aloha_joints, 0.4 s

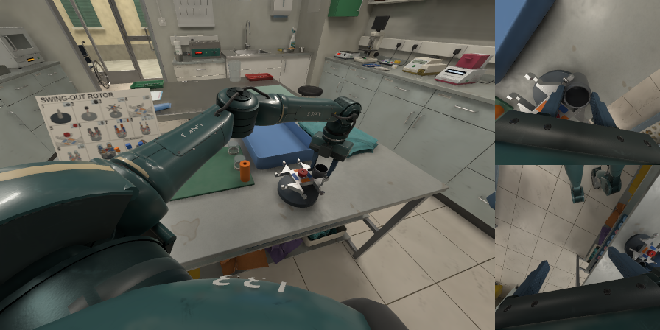R joints 136 46 -106 109 -55 97 -119, 370 -190 332, 0 0 -100, 0 100 0, 110. L joints 94 9 -103 50 -79 83 32, 599 82 101, 0 0 -100, -14 -99 0, 49. Torso joints 314. Base. Head 35 41. Camera 99 48 490, 62 43 -66, 57 -82 0
[1.635, 0.160, -1.804, 0.878, -1.375, 1.441, 0.560, 0.44, 2.381, 0.810, -1.853, 1.907, -0.952, 1.701, -2.084, 1.00, 0.314, 0.000, 0.000, 0.000, 0.610, 0.714]

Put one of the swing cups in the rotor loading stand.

[1.635, 0.160, -1.804, 0.878, -1.375, 1.441, 0.559, 0.54, 2.381, 0.810, -1.853, 1.907, -0.952, 1.701, -2.084, 1.00, 0.314, 0.000, 0.000, 0.000, 0.609, 0.714]
